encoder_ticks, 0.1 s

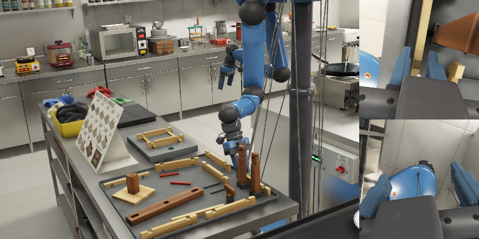R joints 20 -21 140 0 -104 -1, 325 -302 161, 24 -8 -97, -32 -95 0, 94. L joints 81 -5 103 -18 -85 54, 71 594 46, -27 26 -93, 70 71 0, 27. Torso joints 794. Base. Camera -175 1967 719, 32 -90 -31, -95 -31 -7
2272,1811,3636,2052,866,2039,94,2968,1989,3225,1841,1077,2663,27,794,0,0,2048

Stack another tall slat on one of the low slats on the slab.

2272,1811,3635,2052,866,2038,94,2972,1991,3211,1841,1090,2663,0,794,0,0,2048
